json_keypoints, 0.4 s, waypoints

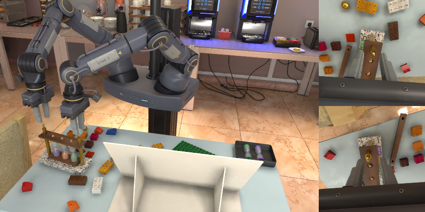R 587 -163 199, 0 0 -100, -99 -10 0, 30. L 572 6 193, 0 0 -100, 98 18 0, 30. Base. Camera 1158 632 742, -78 -39 -48, -46 89 3
{"right": {"points": [586.4, -162.9, 318.7, 611.3, -160.6, 198.7, 562.1, -165.7, 198.6]}, "left": {"points": [572.0, 5.6, 312.9, 596.8, 10.2, 193.0, 548.1, 1.3, 192.8]}, "base": [0.0, 0.0, 0.000]}

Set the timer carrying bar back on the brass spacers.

{"right": {"points": [515.9, -182.6, 289.7, 544.1, -182.5, 169.8, 488.6, -182.9, 169.6]}, "left": {"points": [524.9, 34.5, 300.2, 545.3, 55.6, 180.4, 505.2, 14.3, 180.1]}, "base": [0.0, 0.2, 0.000]}
